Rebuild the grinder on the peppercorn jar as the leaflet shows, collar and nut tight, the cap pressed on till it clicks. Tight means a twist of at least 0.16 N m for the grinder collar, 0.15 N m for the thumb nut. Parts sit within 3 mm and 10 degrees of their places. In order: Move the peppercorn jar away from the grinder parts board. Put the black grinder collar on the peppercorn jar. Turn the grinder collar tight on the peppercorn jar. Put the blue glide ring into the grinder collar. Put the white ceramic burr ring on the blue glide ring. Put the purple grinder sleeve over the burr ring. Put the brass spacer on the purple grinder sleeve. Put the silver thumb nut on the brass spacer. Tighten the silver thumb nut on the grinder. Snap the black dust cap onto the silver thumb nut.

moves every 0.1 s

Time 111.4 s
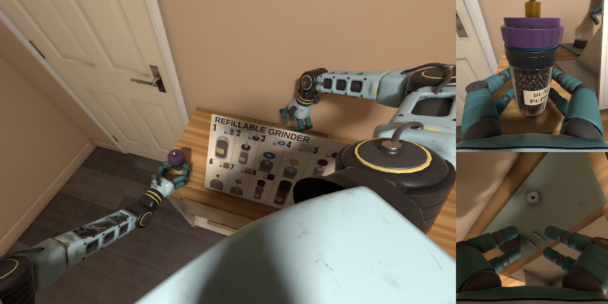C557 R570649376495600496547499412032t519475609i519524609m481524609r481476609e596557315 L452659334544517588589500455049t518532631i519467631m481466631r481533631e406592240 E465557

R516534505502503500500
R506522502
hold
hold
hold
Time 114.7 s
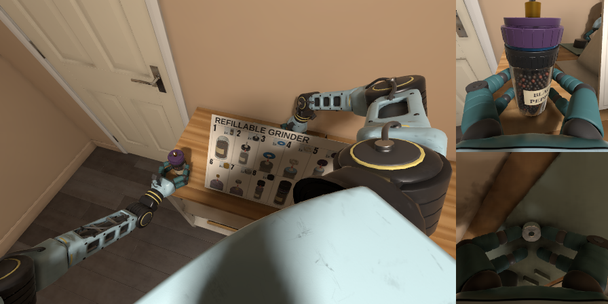C557 R575670378496600498544500410022t519480609i519519609m481514609r481487609e588567321 L452659334544517588589500455049t518532631i519467631m481466631r481533631e406592240 E465557

Rm500495500r500505500
Rm500495500r500505500
Rm500495500r500505500
Rm500495500r500505500
Rt500501500i500498499m500499499r500501499
Rt500503499i500495498m500498497r500502497
Rt500503498i500495497m500497496r500503496
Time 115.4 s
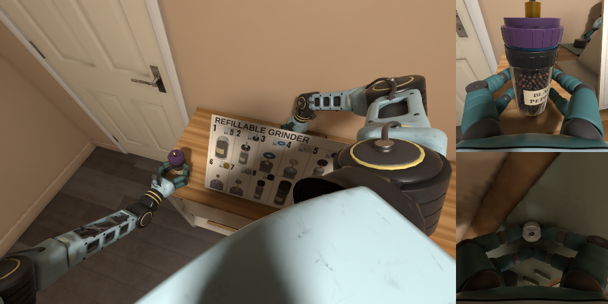C557 R574670378496600498544500410020t519481608i519518609m481507608r481493609e588567321 L452659334544517588589500455049t518532631i519467631m481466631r481533631e406592240 E465557

Rt500504499i500494498m500496497r500504497
Rt500503499i500496498m500497498r500503498
Rt500501500i500498500m500499500r500501500
R499497499
R499493499i500498499
R499483499
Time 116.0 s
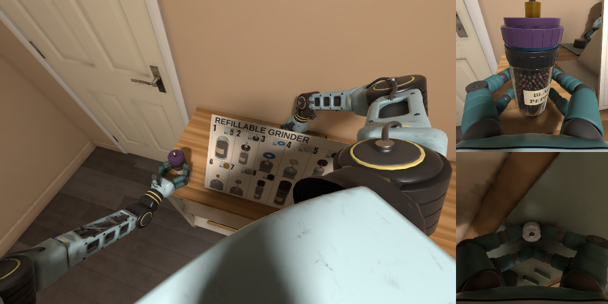C557 R574670378496600497544500410020t519482609i519518609m481507609r481494609e588566321 L452659334544517588589500455049t518532631i519467631m481466631r481533631e406592240 E465557

R497473500
R485467503
R469465506
R453469510t500502499i500497498m500498498r500502498
R444474512i500496498
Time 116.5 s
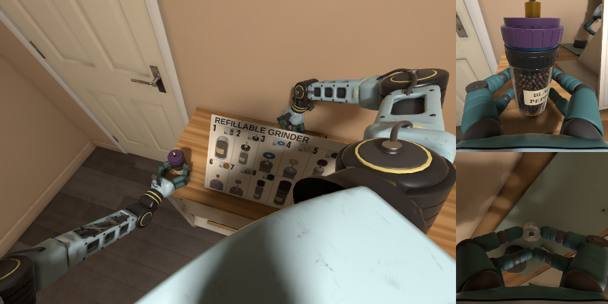C557 R565657380496600498544500410020t519481609i519518609m481507609r481494609e590562320 L452659334544517588589500455049t518532631i519467631m481466631r481533631e406592240 E465557

R439478513t500503499m500497498r500503498
R437480513t500502499i500498499m500499499r500501499
R436480514t500501499
R436480514
R436480513
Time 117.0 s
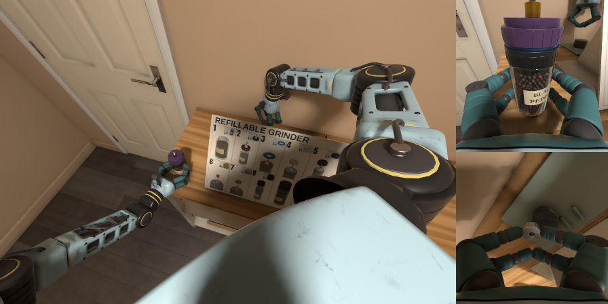C557 R539648387496600497545499410020t519481609i519518609m481507608r481494608e579564328 L452659334544517588589500455049t518532631i519467631m481466631r481533631e406592240 E465557

R436479512500498501500
R436479509500492501500e455499518
R436481505500485500500
R437482498501475500500
R440483492501465500500
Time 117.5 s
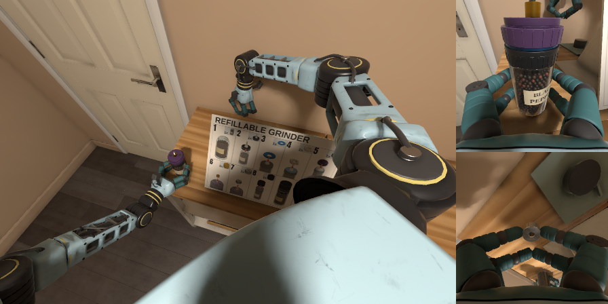C557 R512640390496600496558499418020t519481608i519518609m481507608r481493608e560564335 L452659334544517588589500455049t518532631i519467631m481466631r481533631e406592239 E465557

R448486486501458500500
R456488483500454501500
R465492480500453501500t500502500i500496498m500498499r500502499
R471493478500452501500t500503499m500497498r500503498
R475495477500452500500i500495497
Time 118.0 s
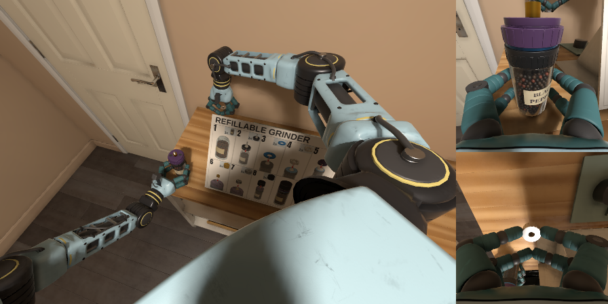C557 R493635384499600495596500472019t519482609i519517609m481507608r481494608e550563337 L453659334544517588589500455049t518532631i519467631m481466631r481533631e407592239 E465557

R477496477500452500500m500496498r500504498
R479496476500452500500
R480496476500452500500t500503498i500495497
R480496476500452500500
R479496476499453500500
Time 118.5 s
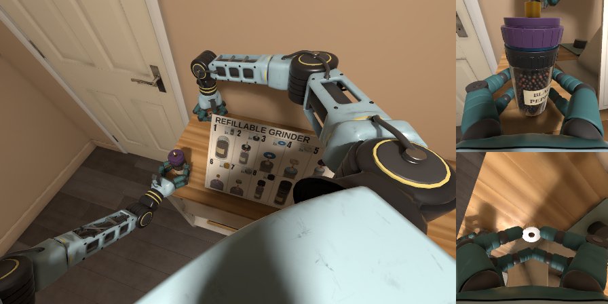C557 R484634374503600496590499543019t519482609i519517609m481506608r481494608e546562337 L453659334544517588589500455049t518532631i519467631m481466631r481533631e406592239 E465557

R479496476499453500500
R479496476499452500500
R480497477500452501500
R480497476500452501500
R480497476500452500500e487497499
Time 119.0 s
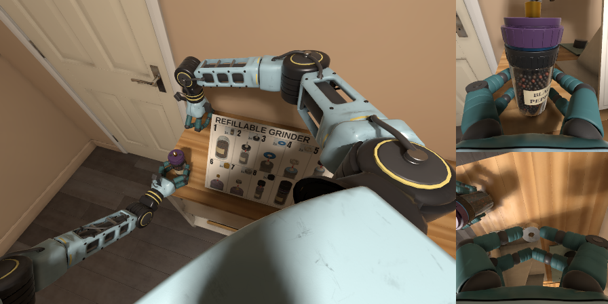C557 R475632364505600498539500592019t519482608i519517609m481506608r481494608e542562337 L453659334544517588589500455049t518532631i519467631m481466631r481533631e407592239 E465557

R480496476499452500500e486496499
R479496476499453500500e484495499
R480496476499453500500
R480496476500452500500
R480496476500452500500
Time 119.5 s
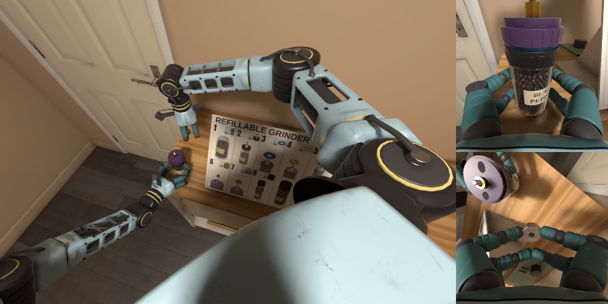C557 R466631354505600502469500595019t519482608i519517609m481506608r481494608e536560337 L453659334544517588589500455049t518532631i519467631m481466631r481533631e407592240 E465557

R480497476499452500500
R480497477499453500500
R480497477499452501500
R480498477500454501500
R483504480500460501500
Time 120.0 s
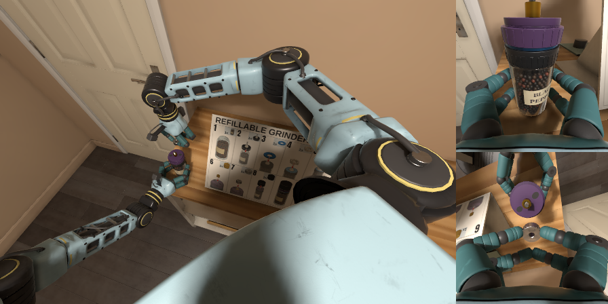C557 R457630345503600504414500551019t519482608i519517609m481506608r481494608e530560336 L453659334544517588589500455049t518532631i519467631m481466631r481533631e407592240 E465557

R487509484500468500500
R493509490500480500500
hold
Rt500503499i500496498m500497498r500503498
Rt500502500i500497499m500498499r500502499
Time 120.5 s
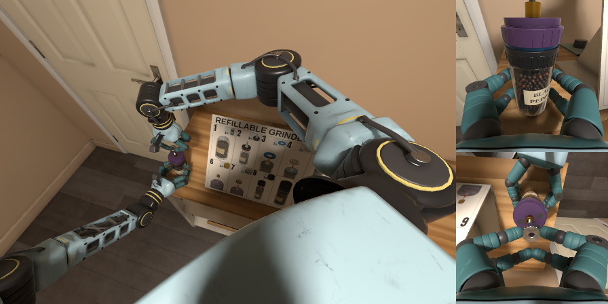C557 R453633341501600505403500523019t519482608i519517609m481506608r481494608e527561335 L453659334544517588589500455049t518532631i519467631m481466631r481533631e407592240 E465557

Rt500501500i500498499m500499499
hold
Rt500502499
hold
R501500499
hold
hold
R501500500
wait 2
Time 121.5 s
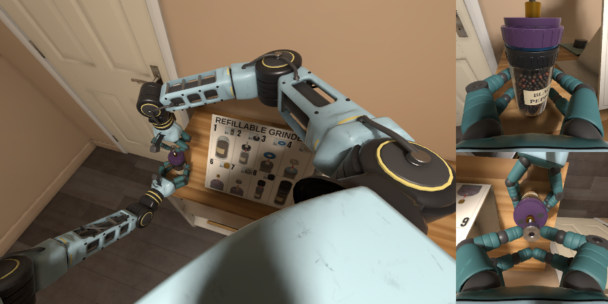C557 R454633341501600505403500523019t519482609i519518609m481507609r481494609e528561335 L453659334544517588589500455049t518532631i519467631m481466631r481533631e407592240 E465557

R501500497
R501501495
R501505495
R501508496
hold
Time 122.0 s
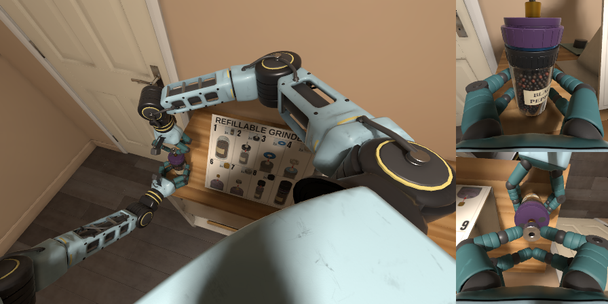C557 R454635339501600505403500523019t519482609i519518609m481507609r481494609e528562335 L453659334544517588589500455049t518532631i519467631m481466631r481533631e407592240 E465557

hold
R500501499
hold
hold
R501501500
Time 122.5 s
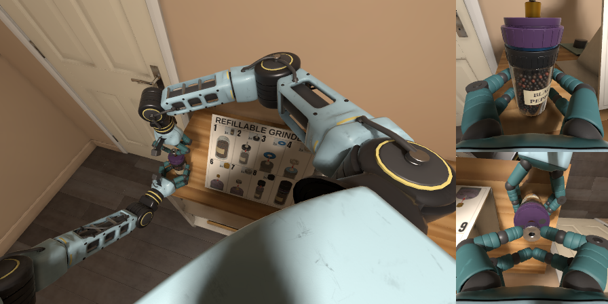C557 R454636339501600505403500523019t519482609i519518609m481507609r481494609e527562335 L453659334544517588589500455049t518532631i519467631m481466631r481533631e407592240 E465557

R501503499
hold
R501501499500504500500
R504501498500525500500
R508501497500548500500t500502499i500496499m500497499
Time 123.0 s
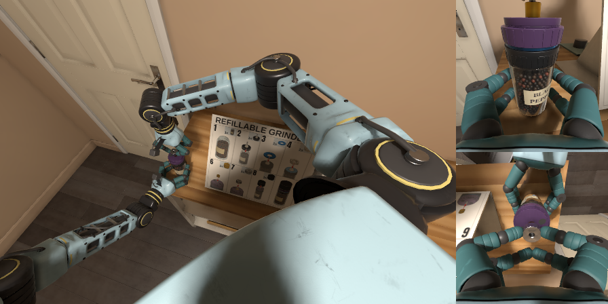C557 R454636339502600505408500538019t519482609i519518609m481507609r481494609e528563335 L453659334544517588589500455049t518532631i519467631m481466631r481533631e407592240 E465557

R509501494500566500500i500496498m500497498r500503498
R509501492500573500500i500495498m500496498
R507501490500575500500t500503498m500496497r500504497
R506501489500575500500
R503501488500575499500i500495498
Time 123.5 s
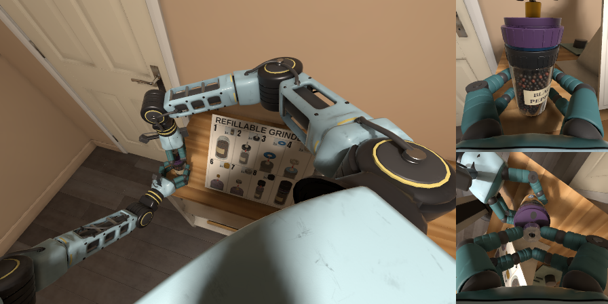C557 R457636335505600501490500599018t519483608i519517609m481506608r481494608e529565335 L453659334545517588589500455049t518532631i519467631m481466631r481533631e407592240 E465557

R501500488500575499500
R498500488500575500500
R496500489500575500500e498504499
R494501491500575500500
R492501492500575500500
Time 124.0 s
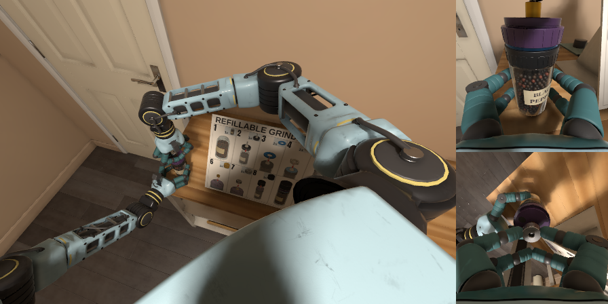C557 R455636331503600496585500553018t519482608i519517609m481506608r481494608e529567334 L453659334545517588589500455049t518532631i519467631m481466631r481533631e407592240 E465557

R490501495500575500500
R490500497500576500500
R489500499500576500500
R490501501500575500500
R491501504500575500500
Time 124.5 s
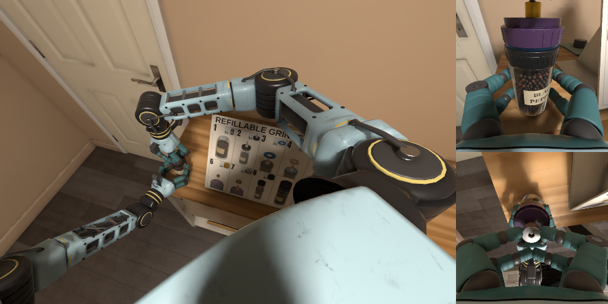C557 R451636331498600495584499446018t519482608i519517609m481506608r481494608e528569333 L453659334545517588589500455049t518532631i519467631m481466631r481533631e406592240 E465557

R492501506500575501500
R494500508500575500500
R496500509500575500500
R498501510501575500500
R500501510501575500500
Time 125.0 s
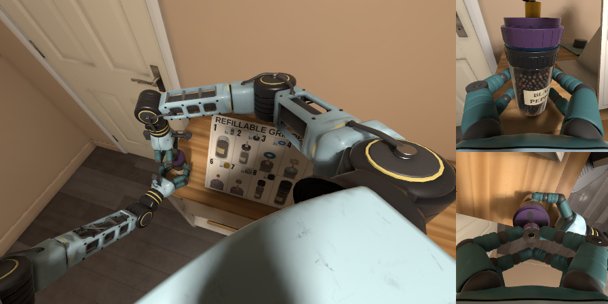C557 R449636335495600500488500401018t519482608i519517609m481506608r481494608e527571332 L453659334545517588589500455049t518532631i519467631m481466631r481533631e406592240 E465557

R503501510501574500500
R505500509500570500500
R504500506500550500500
hold
hold
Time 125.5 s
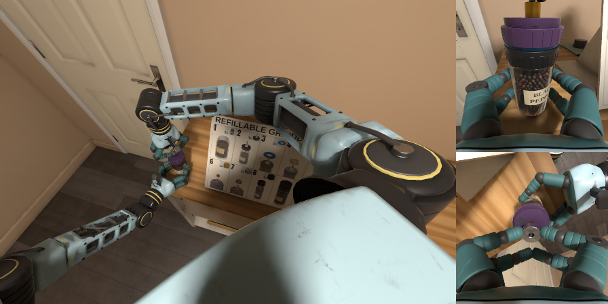C557 R450636338497600504422500437018t519482608i519517609m481506608r481494608e528574332 L453659334544517588589500455049t518532631i519467631m481466631r481533631e406592240 E465557

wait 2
Rt500502499i500497498m500497498r500503498
Rt500501499i500499499m500499499r500501499
Rt500499500i500501500m500501500r500499500
Rt500497500i500503500m500503500r500497500
Rt500495500i500505500m500505500r500495500
Rt500493502i500508501m500515500r500485500
Rt500495501i500506500
R501500499t500500501i500501500
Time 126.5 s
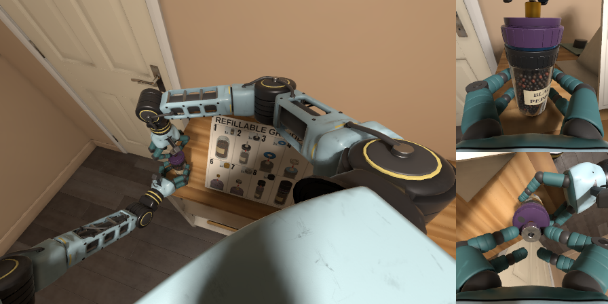C557 R450636338497600504422500437032t519475610i519524609m481517609r481483609e528574332 L453659334545517588589500455049t518532631i519467631m481466631r481533631e407592240 E465557

R501500499500497500500m500505500
R499500497500476500500i500498500
R496500494500452500500r500499500
R495500491500434500500
R496499490500427501500
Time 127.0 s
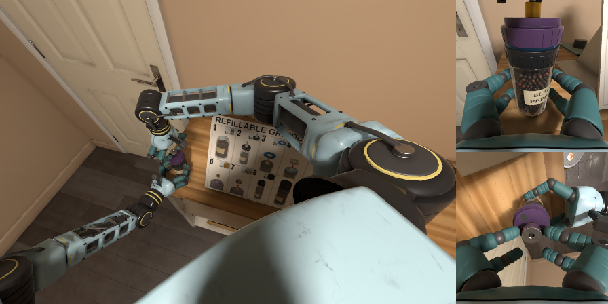C557 R449636337496600502457500410029t519477610i519523609m481522609r481478609e527573332 L453659334544517588589500455049t518532631i519467631m481466631r481533631e407592240 E465557

R499499489500425501500
R501499489500425501500
R504500488500426500500
R506500489500426500500
R508499491500425500500
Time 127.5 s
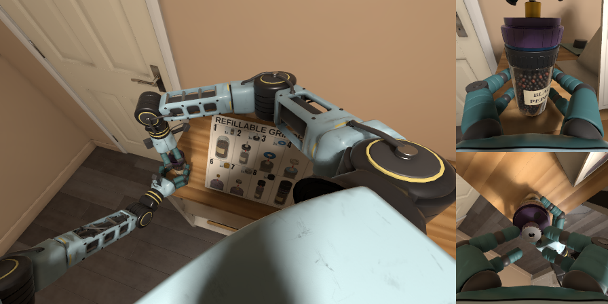C557 R449636332496600497563500422029t519477610i519523609m481522609r481478609e527571333 L453659334544517588589500455049t518532631i519467631m481466631r481533631e407592240 E465557

R510499493500425500500
R512500496500425500500
R513500498500426500500
R513500501500426500500
R512499503500426500500
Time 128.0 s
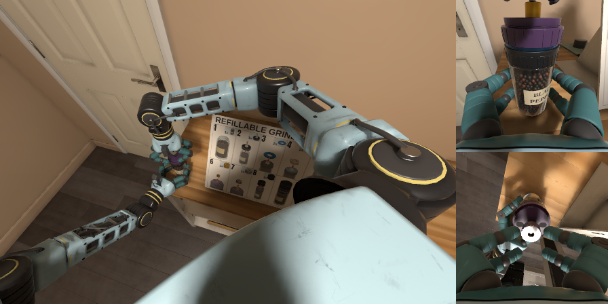C557 R454636330501600495597500523029t519477610i519523609m481522609r481478609e529568334 L453659334544517588589500455049t518532631i519467631m481466631r481533631e407592240 E465557

R510499506500425500500
R509500507500425499500
R506500509500425500500e499489502
R505500511500425500500e498492501
R502499512500425500500e498492501
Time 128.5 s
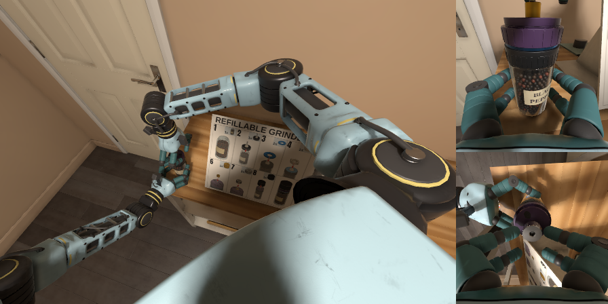C557 R458637334505600499522500598029t519477610i519523609m481522609r481478609e530565335 L453659334544517588589500455049t518532631i519467631m481466631r481533631e407592240 E465557

R500499512500426500500
R496500510500426500500
R494500509500426500500
R491500508500425500500
R491499506500429500500
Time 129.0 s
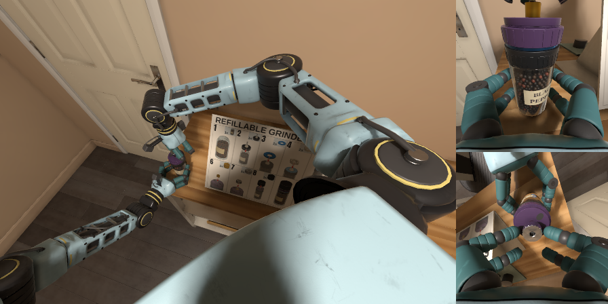C557 R456637339503600504422500562029t519477610i519523609m481522609r481478609e529563335 L453659334544517588589500455049t518532631i519467631m481466631r481533631e407592240 E465557

R493499503500450500500
R497500501500474500500
hold
hold
hold
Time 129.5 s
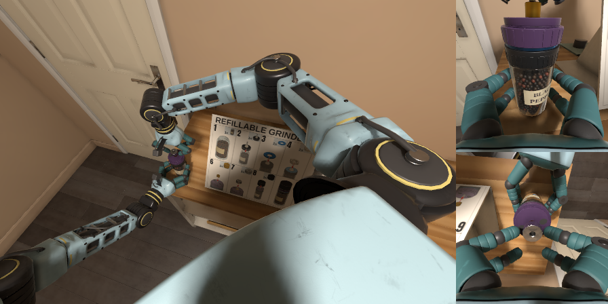C557 R454637340501600505403500522029t519477610i519523609m481522609r481478609e528563335 L453659334544517588589500455049t518532631i519467631m481466631r481533631e407592240 E465557

Rt500505499i500495500m500495500r500505500
R500499499
Rt500505499
Rt500505500i500500501m500495500r500505500
Rt500501499i500498499m500499499r500501499
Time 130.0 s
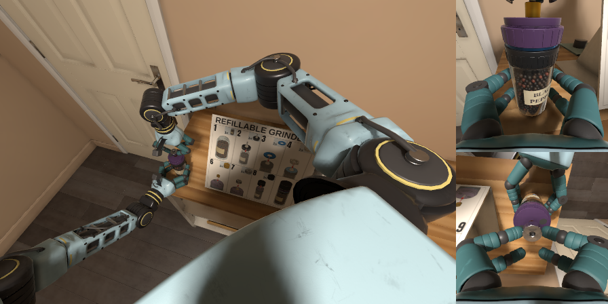C557 R454637340501600505403500523021t519483609i519520610m481517609r481483609e528563335 L453659334544517588589500455049t518532631i519467631m481466631r481533631e407592240 E465557

Rt500502498i500494496m500496497r500504497
Rt500504496i500491494m500494495r500506495
Rt500504497
R501499499501504500500t500505498i500491496m500495498r500505498
R504499497501523500500t500505498
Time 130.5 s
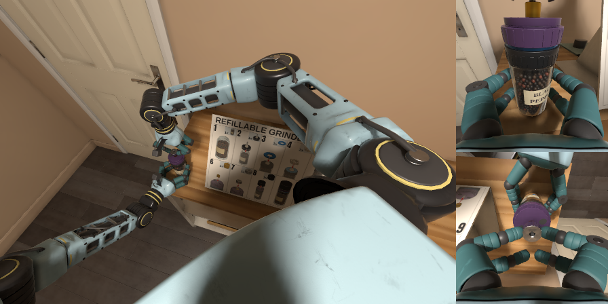C557 R454637340501600505403500526018t519483608i519518608m481511604r481490604e528563335 L453659334544517588589500455049t518532631i519467631m481466631r481533631e407592240 E465557

R508499496500546500500
R509500493500562500500
R509500491500569500500
R507500489500570500500
R505500488500571500500
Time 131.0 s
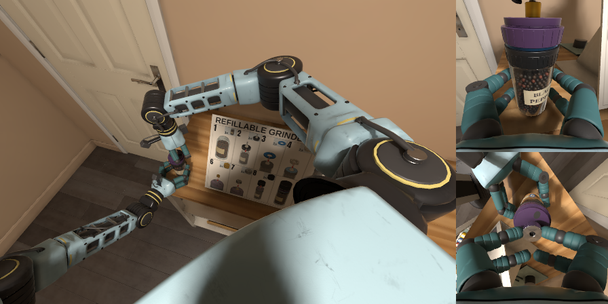C557 R457637336505600502462500593018t519483608i519518609m481509605r481491605e529564335 L453659334545517588589500455049t518532631i519467631m481466631r481533631e407592240 E465557

R503500488500571500500
R500500488500571500500
R497500488500570500500
R495500489500570500500
R493500490500571500500
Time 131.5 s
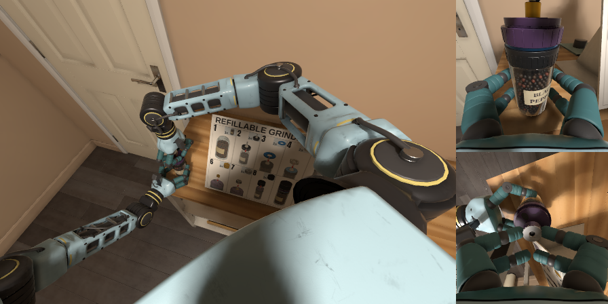C557 R456637332504600497562500578018t519483608i519518609m481509605r481491605e529567334 L453659334544517588589500455049t518532631i519467631m481466631r481533631e407592240 E465557

R492500492500571500500e496504498
R490500494500571500500e495503498
R489500496500570500500
R489500498500570500500
R489500501500571500500
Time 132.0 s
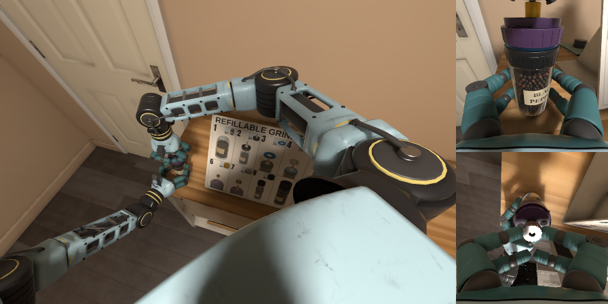C557 R452637330499600495599500484018t519483608i519517609m481509605r481491605e528569333 L453659334544517588589500455049t518532631i519467631m481466631r481533631e407592240 E465557

R490500503500571500500
R491500506501571500500
R493500507501571500500
R494500509500571500500
R497500510500570500500
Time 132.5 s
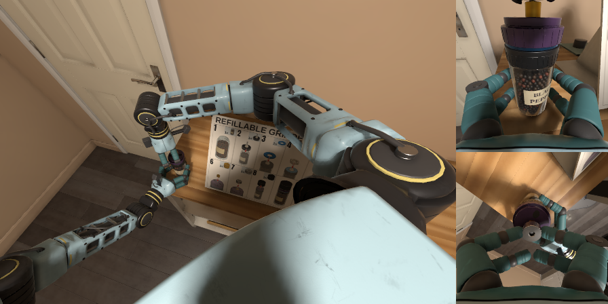C557 R448637333495600498534500406018t519483608i519517609m481509605r481491605e527571332 L453659334545517588589500455049t518532631i519467631m481466631r481533631e407592240 E465557

R499500511500570500500
R501500511501571500500
R504500510501571500500
R506500509501571500500
R508500508500567500500
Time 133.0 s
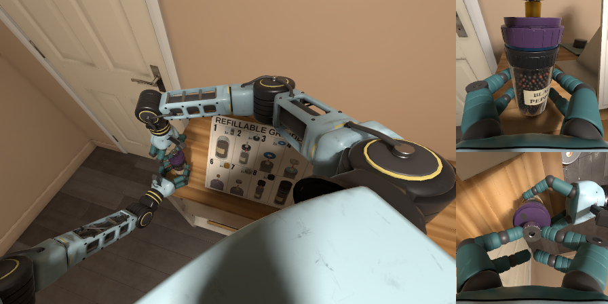C557 R449637338497600503434500424018t519483608i519517609m481509605r481491605e527573332 L453659334545517588589500455049t518532631i519467631m481466631r481533631e407592240 E465557

R506500505500547500500
R503500502500525500500
hold
hold
hold
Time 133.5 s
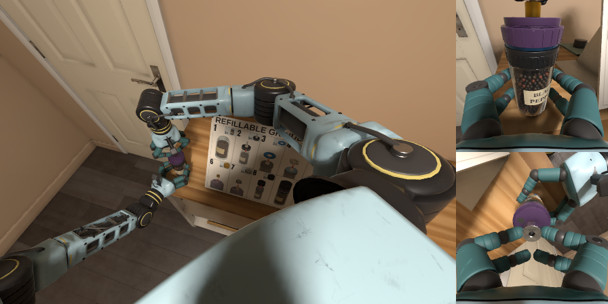C557 R450637339498600504414500449018t519483608i519517609m481509605r481491605e527574332 L453659334544517588589500455049t518532631i519467631m481466631r481533631e407592240 E465557

R500500499500497501500t500504498i500493496
R499500499500490501500t500501499i500498499
R497500496500471500500t500499500i500501500m500501500r500499500
R495500493500451500500t500497500i500503500m500503500r500497500
R495500490500437500500t500495500i500505500m500506500r500494500
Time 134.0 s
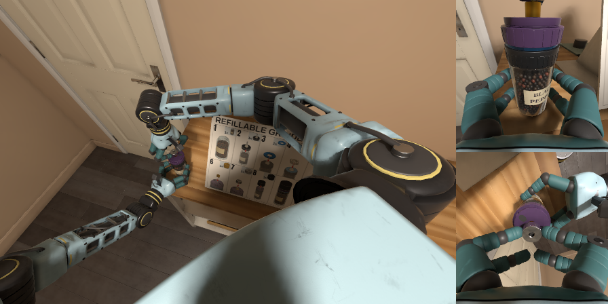C557 R449637338496600503440500420022t519481609i519519609m481511605r481489605e527574332 L453659334544517588589500455049t518532631i519467631m481466631r481533631e407592240 E465557

R496500489500432500500t500494500i500506499m500510502r500490502
R498499489500431500500t500495500i500503500m500509503r500491503
R500499488500430500500t500499501m500507504r500492504
R502499489500430501500t500501500m500505503
R505500489500430501500
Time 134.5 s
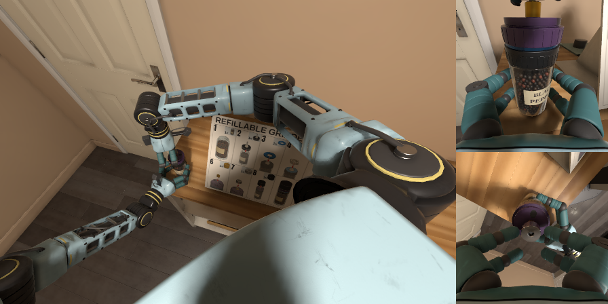C557 R448637333495600498539500408030t519477609i519523609m481521608r481479608e527572332 L453659334544517588589500455049t518532631i519467631m481466631r481533631e407592240 E465557

R507500491500430500500t500501500
R508499491500430500500
R510499493500430500500
R511500495500430500500
R512500498500430500500
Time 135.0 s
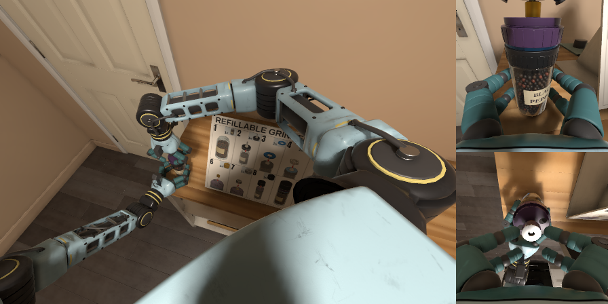C557 R452637330499600495599500488029t519477609i519523609m481522609r481478609e528570333 L453659334544517588589500455049t518532631i519467631m481466631r481533631e407592240 E465557

R512500501500430500500
R511499503500431500500
R510499505500431500500
R509500506500430499500
R507500508500430499500
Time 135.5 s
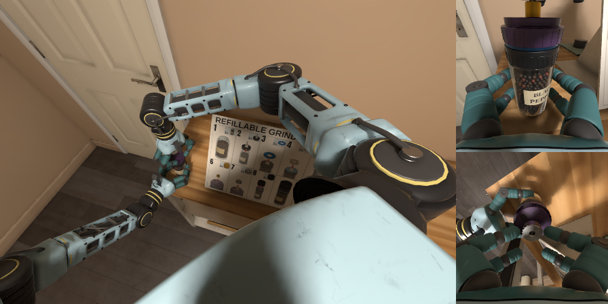C557 R457637332504600497560500580029t519477609i519523609m481522609r481478609e530567334 L453659334544517588589500455049t518532631i519467631m481466631r481533631e407592240 E465557

R505500510500430500500
R503500511499430500500
R501499511499430500500
R499499511500430500500
R496500510500430500500
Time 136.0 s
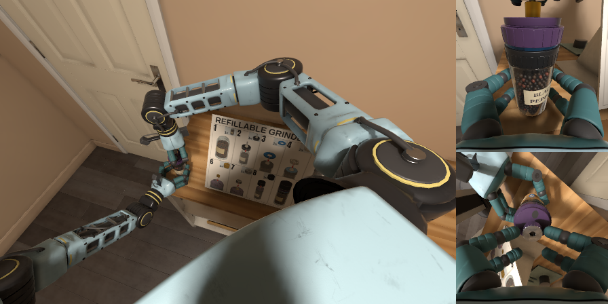C557 R457637337505600502461500592029t519477609i519523609m481522609r481478609e529565335 L453659334544517588589500455049t518532631i519467631m481466631r481533631e407592240 E465557

R494500509500430500500
R492500507500430500500
R491499505500434500500
R494499503500454500500
R497499501500476500500
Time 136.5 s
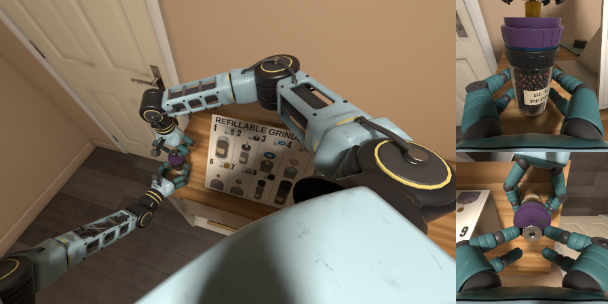C557 R454637339502600505403501526029t519477609i519523609m481522609r481478609e528563335 L453659334544517588589500455049t518532631i519467631m481466631r481533631e407592240 E465557

hold
hold
hold
Rt500505500i500495500m500495500r500505500
hold
R500500500t500505500i500495500
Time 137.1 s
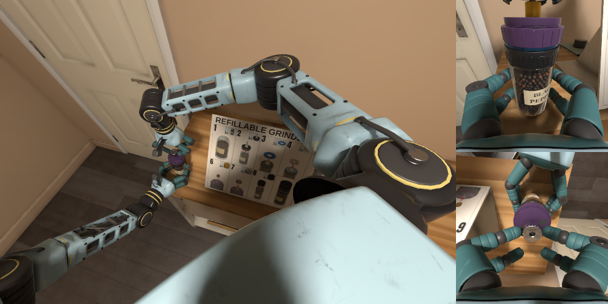C557 R454637339502600505403501523023t519481609i519520609m481519609r481481609e527563335 L453659334544517588589500455049t518532631i519467631m481466631r481533631e407592240 E465557

Rt500505500i500495500m500495500r500505500
Rt500501499i500498499m500499499r500501499
Rt500503498i500495497m500496498r500504498
Rt500504496i500492495m500494496r500506496
Rr500506496
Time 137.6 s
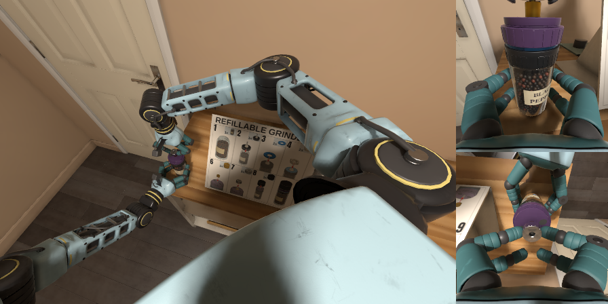C557 R454637340502600505403501523018t519483608i519518609m481513606r481487606e527563334 L453659334544517588589500455049t518532631i519467631m481466631r481533631e407592240 E465557

R501500499500504500500t500506497i500491495m500494497r500506497
R504499498500523500500e500498500
R507499496501546500500e503497501
R509499494501562500500
R509500491500569500500
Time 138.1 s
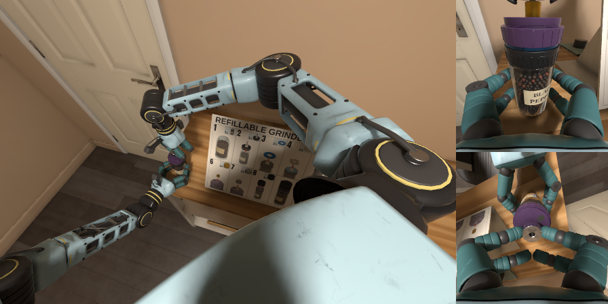C557 R456637338504600504428500569018t519483609i519517609m481509604r481492604e528563335 L453659334544517588589500455049t518532631i519467631m481466631r481533631e407592240 E465557

R507500490500570500500
R505500489500571500500
R502500488500571500500
R500500488500571500500
R498500488500570500500
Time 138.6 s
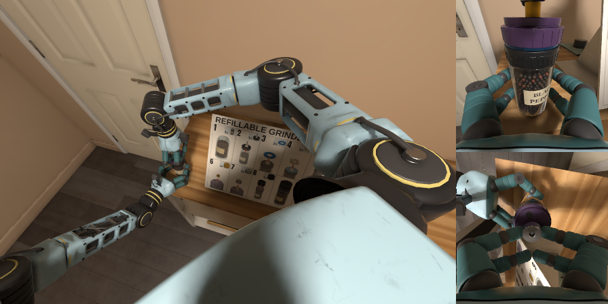C557 R457637334505600499525500597018t519483609i519517609m481509604r481492604e529565335 L453659334544517588589500455049t518532631i519467631m481466631r481533631e406592239 E465557

R496500489500570500500
R493500491500570500500
R492500492500571500500
R490500494500571500500
R490500496500571500500
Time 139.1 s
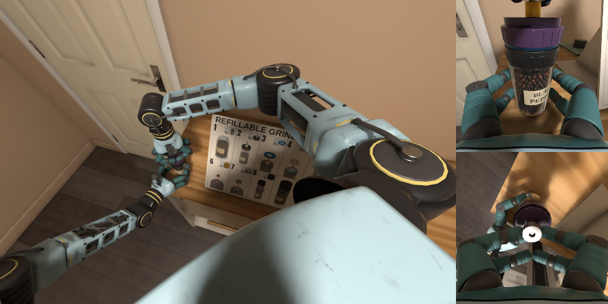C557 R454637330501600495597500526018t519483609i519517609m481509604r481492604e529568334 L453659334544517588589500455049t518532631i519467631m481466631r481533631e406592240 E465557

R489500499500571500500
R490500501500571500500
R490500503500571500500
R491500505500570500500
R493500507500570500500
